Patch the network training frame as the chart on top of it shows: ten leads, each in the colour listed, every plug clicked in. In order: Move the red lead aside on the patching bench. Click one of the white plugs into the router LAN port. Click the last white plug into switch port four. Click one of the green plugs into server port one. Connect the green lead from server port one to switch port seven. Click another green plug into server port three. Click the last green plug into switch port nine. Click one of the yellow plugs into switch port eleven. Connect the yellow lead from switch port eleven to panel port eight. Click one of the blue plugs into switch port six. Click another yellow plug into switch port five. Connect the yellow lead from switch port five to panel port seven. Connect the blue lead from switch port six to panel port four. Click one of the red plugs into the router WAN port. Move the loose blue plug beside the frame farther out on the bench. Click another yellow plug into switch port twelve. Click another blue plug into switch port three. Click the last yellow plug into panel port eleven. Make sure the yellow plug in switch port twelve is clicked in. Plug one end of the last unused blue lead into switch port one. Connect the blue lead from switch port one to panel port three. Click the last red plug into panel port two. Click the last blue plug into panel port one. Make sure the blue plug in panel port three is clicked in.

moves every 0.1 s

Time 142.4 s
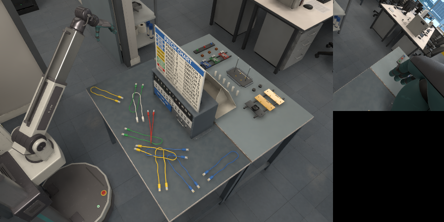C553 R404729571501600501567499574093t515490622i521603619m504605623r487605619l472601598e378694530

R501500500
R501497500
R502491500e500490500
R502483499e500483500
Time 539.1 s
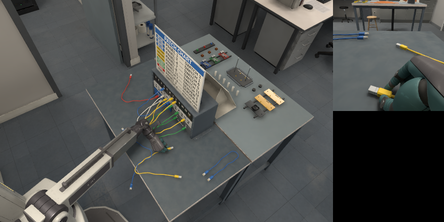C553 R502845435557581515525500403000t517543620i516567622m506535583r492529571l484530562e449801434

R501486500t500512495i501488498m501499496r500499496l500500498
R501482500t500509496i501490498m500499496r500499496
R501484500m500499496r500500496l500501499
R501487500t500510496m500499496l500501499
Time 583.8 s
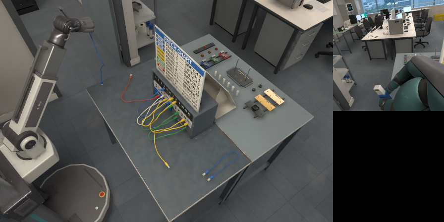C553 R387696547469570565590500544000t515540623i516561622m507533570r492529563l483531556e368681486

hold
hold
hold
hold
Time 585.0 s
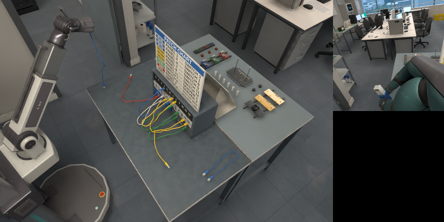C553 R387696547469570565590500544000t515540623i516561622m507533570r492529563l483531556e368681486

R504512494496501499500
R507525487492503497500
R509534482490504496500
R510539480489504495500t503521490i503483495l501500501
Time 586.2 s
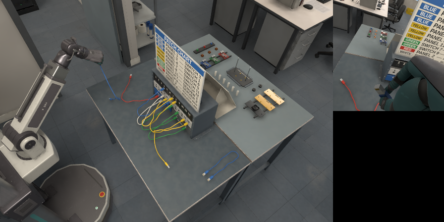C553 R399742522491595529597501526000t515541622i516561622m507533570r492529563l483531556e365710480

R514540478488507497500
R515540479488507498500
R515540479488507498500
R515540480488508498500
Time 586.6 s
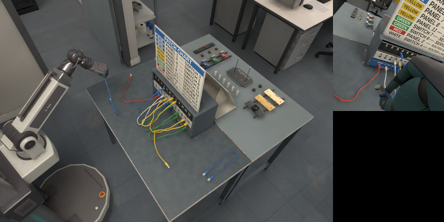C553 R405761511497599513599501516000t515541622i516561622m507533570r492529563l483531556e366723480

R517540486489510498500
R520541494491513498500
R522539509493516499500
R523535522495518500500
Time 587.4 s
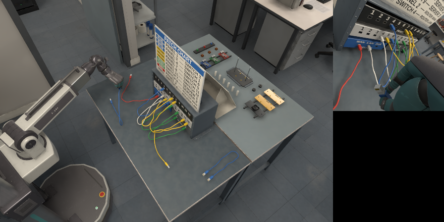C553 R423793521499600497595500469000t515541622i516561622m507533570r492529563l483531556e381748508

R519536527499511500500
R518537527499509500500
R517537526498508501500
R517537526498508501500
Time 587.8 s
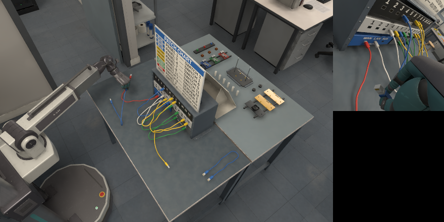C553 R431810533497600494589500455000t515541622i516561622m507533570r492529563l483531556e391761525

R517537526499507500500
R517538526499507500500
R517538526498506501500
R517536526498504502500
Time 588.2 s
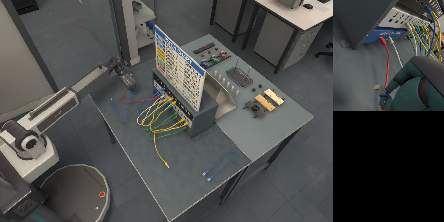C553 R438827544495600491584499445000t515541622i516561622m507533570r492529563l483531556e400776540

R515532523498502502500
R512526519498500502500
R506515511
R502504503500500500500t504528484i505472489
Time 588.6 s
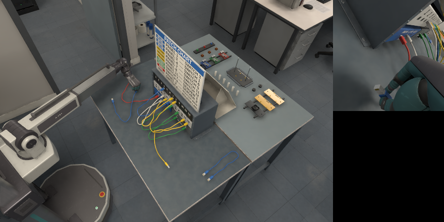C553 R443838553492599488583500444000t515541622i516561622m507533570r492529563l483531556e407786551

Rt504526487i505475491
Rt502517492i502484495l501500500
Rt502516493i502485496
hold
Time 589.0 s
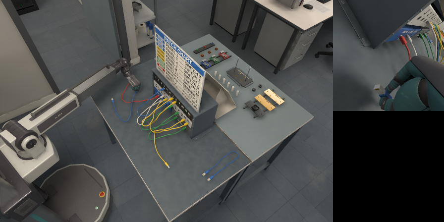C553 R443838552493599488583500444000t515541622i516562622m507533570r492529563l483531556e407786551

R500500500
hold
hold
hold
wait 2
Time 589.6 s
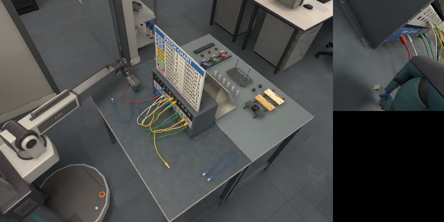C553 R443838553493599488583500444000t514541622i516562622m507533570r492529563l483531556e407786551

R501503502499496501500
R502506504497491502500
R502508505497489502500
R502508504498490502500
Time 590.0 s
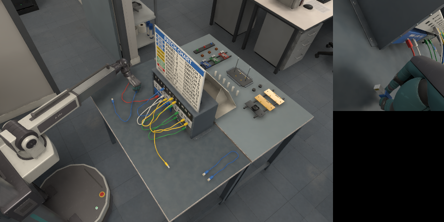C553 R443840554492598484588500453000t514541622i516562622m507533570r492529563l483531556e406788551

R502508502499494501500
R501508500
hold
hold
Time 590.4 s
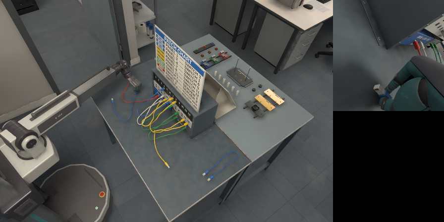C553 R443843554492598483591500458000t514541622i516562622m507533570r492529563l483531556e406790551

hold
R501500500
Rt501510496i501490498
Rt500502500i500498500r500500499
Rt500499500i500501500r500500499
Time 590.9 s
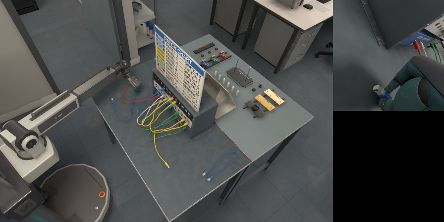C553 R443843555492598483591500458000t514539623i516562622m507533570r493529563l483531556e406790551

Rr499500500
Rt500500499i500501500r499500500
Ri500501500r500501500
Rt500497499i499504500r501500500
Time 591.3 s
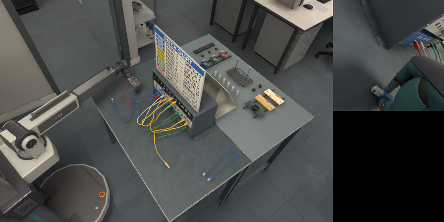C553 R443843555492598483591500458000t514538622i516564623m507533570r492529564l483531556e406790551

Rt501489499i499509500m500500503r500500503l500500502
Rt501488500m499502511r499499507l500500508
Rt501492500i500504500m499501508r499501510l499501511
Rt500497500i500499500m500500508l499501507
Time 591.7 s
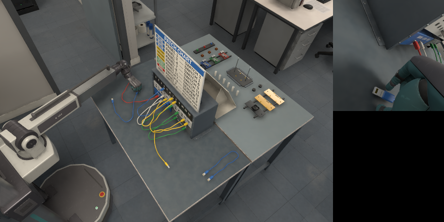C553 R443843555492598483591500458010t515528622i515572623m506534579r492529573l482531565e406790551

R501499500i500497500m500501506r499502505
R501498500i500497500m500501505r500501503l500501502
R501497499i500497500r500501503l500501505
R500494499m500501502
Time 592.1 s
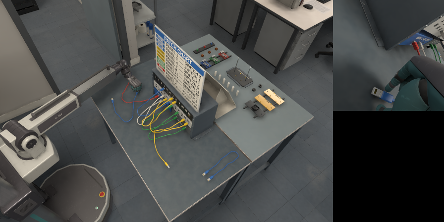C553 R443842554492598483591500458009t515527622i515568623m507534584r492531577l482532569e406790551

R500485500m500501502
R500481498502499499500m500501502
R497487493508498497500m500502502
R495494489514497495500
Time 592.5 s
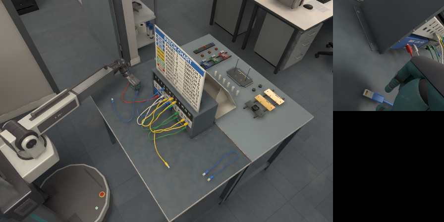C553 R443836553496599491592501460010t515527622i515568623m507536587r492531578l482533570e404784547

R494497487517496494500
R494497487517496494500
R495497487517496494500
R495497487517496494500
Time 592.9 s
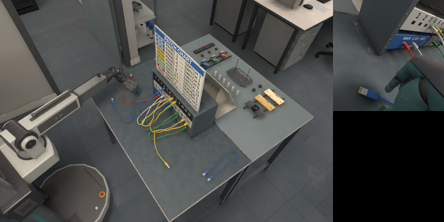C553 R440835548504598517594502466010t515527622i515568623m507537587r492531578l482533570e396783529

R494497488516496494500
R494498488516496495500
R495498488517496495500
R496498488517497494500
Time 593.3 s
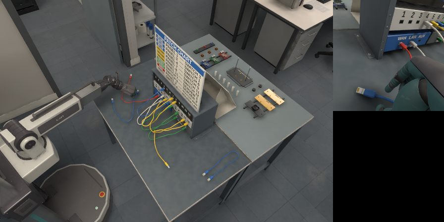C553 R438833544511591541596501472010t515527622i515568623m507537587r492531578l482533570e390785511

R495498488517497494500
R495499489514497495500
hold
R500500499502499499500
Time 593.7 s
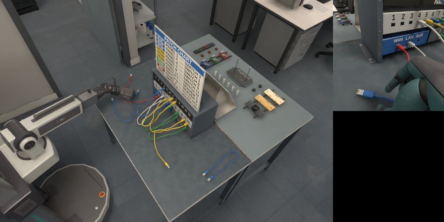C553 R436832541514582555597500475010t515527622i515568623m507537587r492531578l482533570e385789499

hold
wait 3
R501501500
hold
hold
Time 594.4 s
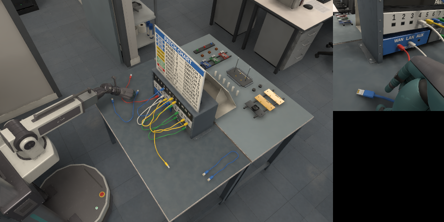C553 R436832541514582556597499476010t515527622i515568623m507537587r492531578l482533570e385789499

R507506508498500501500
R513511516496499501500
R515513519496498501500
R514514517496498501500
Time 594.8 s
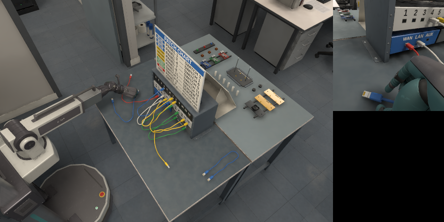C553 R441837548512585551598500478010t515527622i515568623m507537587r492531578l482533570e390792505

R511517513497498501500
R508519510498499501500
R504514505
R501508501
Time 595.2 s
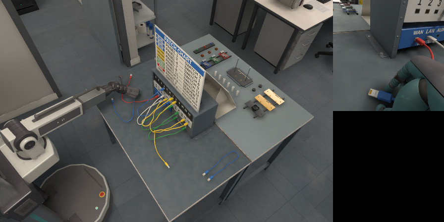C553 R444844551511586549598500479010t515527622i515568623m507537587r492531578l482533570e394797511

hold
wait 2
Rt498502501i500498500
Rt498503501i500497500
Ri501496500
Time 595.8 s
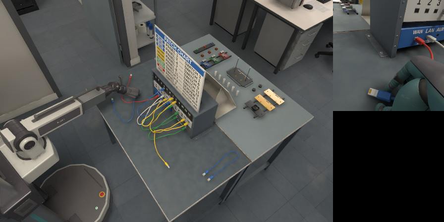C553 R443844551510586550598500479007t516529622i515566623m507537587r492531578l482533570e394797511

Rt499505500i501496500
Rt499505499i501495499
Rt498506499i500495499
hold
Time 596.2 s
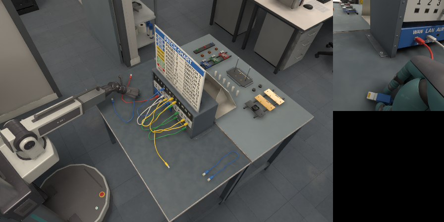C553 R443844551510586550598500479003t516530622i516560622m507537587r492531578l482533570e394797511

Ri499503501
Rt499506500i500503501
Rt499507499i500499500
Rt499508499i501496499
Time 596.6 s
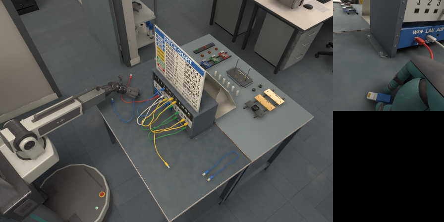C553 R443843551510586550598500479003t516531623i516561622m507537587r492531578l482533570e394797511

Rt499509499i501495499
hold
Rt499511496i500496499m500499499l501500500
Rt501523490i502484495m500498496r500499496l501499497
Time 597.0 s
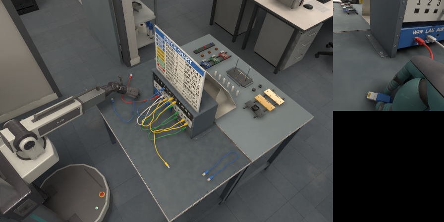C553 R443844551510586550598501479000t517533623i516559622m507536587r492531578l482532570e394797511

Rt503533483i505473489l502499496
R502501500i506471487m500498496r500499496
R502496500t501530485i506469486m500498496r500499496l502500496
R502488500t500525488i505472488m500498496r500499496l501499496
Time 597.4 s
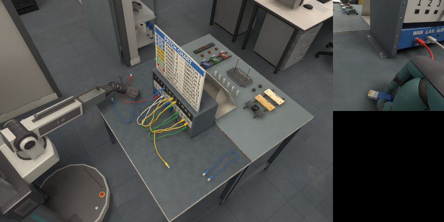C553 R444843551510586549598500479000t517536622i516559622m507534581r492530573l483531565e394797511

R501480500t499517493i503481493m500499496r500499496l501499496
R500478500t499513495i502486495m500499496r500499496l501499496
R500480500m500499496r500499496l501500496
R501487500t500513495m500499496r500499496
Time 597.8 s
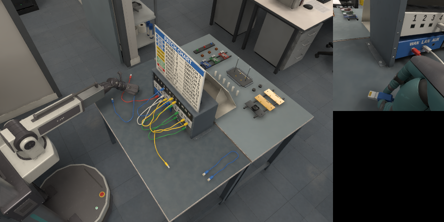C553 R443834551511586549598500479000t516536622i516560622m507532576r492529569l484530559e394789511

Rm500499496r500499496l500500498
hold
Rm500500497r500500497l500501499
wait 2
Rm500501498r499501498
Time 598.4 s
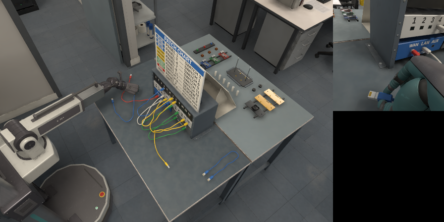C553 R443833551511586549598500479000t516536622i516559622m507532572r492528565l483531557e394788511

R503494493500504500500
R507483482501510501500
R510474472503516502500
R513467465503520502500t502515495i503483495r500500498
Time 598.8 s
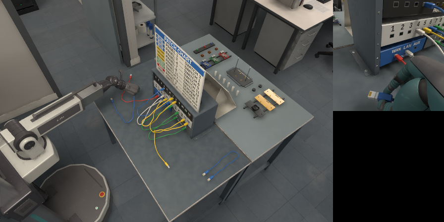C553 R447825542518585549593503462000t516536622i516560622m507533570r492529565l483531557e394783507

R515464461503522502500t502518493i503480493
R517464460503523502500t502521491i504477491
R523470463504525501500t503525489i505475490
R534479468504526500500t503528487i505473488
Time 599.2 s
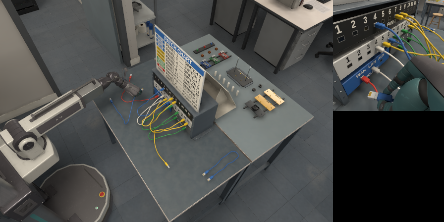C553 R456810525533583546573508433000t516535622i516558621m507533570r492529564l483531557e398770502

R544489475503525500500t504530485i506470486
R551498480503524499500
R549508490503519498500
R541515501502512499500
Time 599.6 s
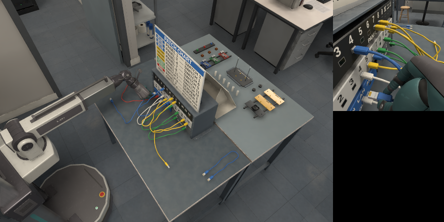C553 R476811518546580538550512414000t516536622i516558621m507533570r492529564l483531557e415769505

R528514505500506499500t503532484i505471487
R512507504500502499500
R502502501t503529486i505474489m500500499
R500500500500500500500t502520492i503481494l501500500
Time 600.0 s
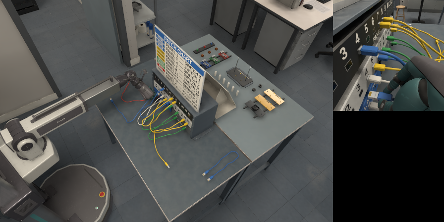C553 R481814520548580536547512412000t516537622i516560622m507533570r492529564l483531557e422772509

Rt501515494i502485495
hold
Rt502517494
R502501501501500500500
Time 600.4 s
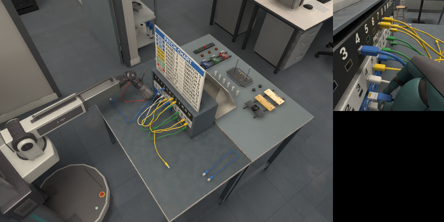C553 R482814520548580536547512412000t515535623i517559622m507533570r492529564l483531556e422772509

R504501503502500499500
R505500504503499498500
R506500504503499498500
R505500503
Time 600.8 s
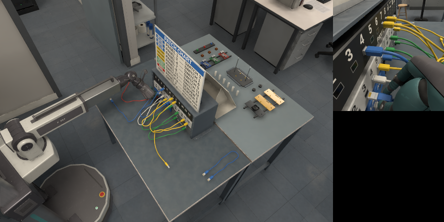C553 R484814522549577540548514413000t515535623i517559622m507533570r492529564l483531556e423773509

R504500502501500499500
R502500502
R501501502
R501502501
